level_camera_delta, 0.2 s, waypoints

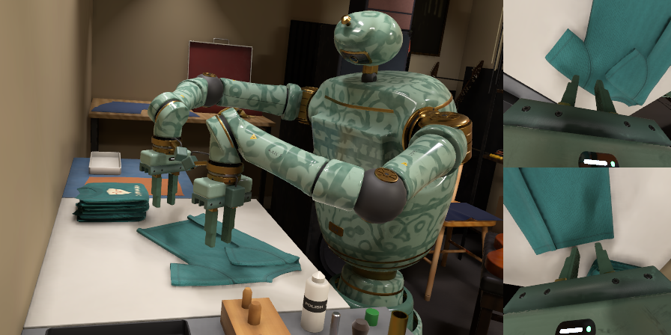R -173 370 1108, 0 100 0, -72 0 -69, 30. L -30 366 896, -1 100 0, 72 1 69, 30. Base. Camera 443, 2 24 97, 100 -9 0

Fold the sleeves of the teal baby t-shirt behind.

R485505486500500501500 L473505486500500500500 B500500500
